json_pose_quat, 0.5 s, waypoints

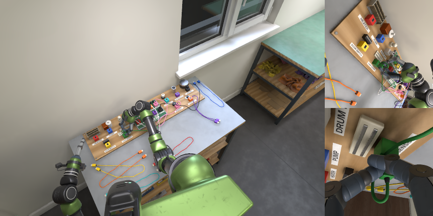R 665 -200 858, -17 51 -85, -87 -48 -11, 0, tips 0 -1 140, 12 -4 141, -12 21 148. L 563 69 1028, 69 -37 -62, 44 -47 77, 126, tips 0 76 145, 12 -74 147, -12 -74 146. Base. Camera -46 -36 1995, 51 -33 -79, -57 -82 -2
{"right": {"position": [0.665, -0.200, 0.858], "rotation": [0.185, -0.834, 0.477, 0.206], "gripper": 0.000, "thumb": [0.000, -0.001, 0.140], "index": [0.012, -0.004, 0.141], "middle": [-0.012, 0.021, 0.148]}, "left": {"position": [0.563, 0.069, 1.028], "rotation": [0.350, 0.816, 0.380, 0.258], "gripper": 0.126, "thumb": [0.000, 0.076, 0.145], "index": [0.012, -0.074, 0.147], "middle": [-0.012, -0.074, 0.146]}, "base": [0.000, 0.000, 0.000]}

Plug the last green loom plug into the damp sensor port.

{"right": {"position": [0.665, -0.196, 0.848], "rotation": [0.118, -0.847, 0.491, 0.167], "thumb": [0.000, 0.026, 0.119], "index": [0.012, -0.021, 0.129], "middle": [-0.012, -0.017, 0.129]}, "left": {"position": [0.564, 0.069, 1.028], "rotation": [0.349, 0.817, 0.380, 0.258]}}
